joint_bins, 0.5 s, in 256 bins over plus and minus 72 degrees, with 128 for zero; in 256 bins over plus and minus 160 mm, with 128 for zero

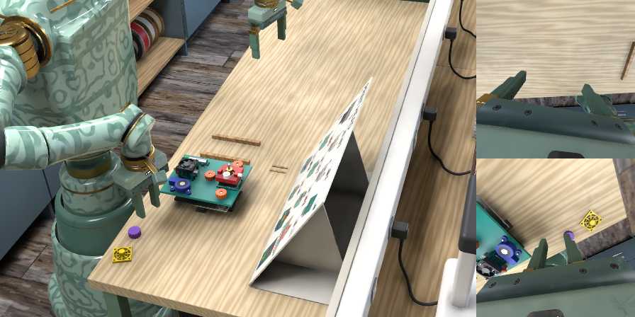R joints 97 69 -110 128 104 -88 107, 355 -297 77, 0 1 -100, -35 -94 -1, 33. L joints 95 65 -92 113 122 -105 65, 432 317 151, 1 0 -100, -29 -96 0, 110. Torso joints 357. Base. Camera 973 -1252 1055, -31 73 -61, 94 34 -6

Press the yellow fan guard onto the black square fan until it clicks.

119 151 129 125 119 136 56 69 128 128 128 128 128 128 128 255 128 128 128 128
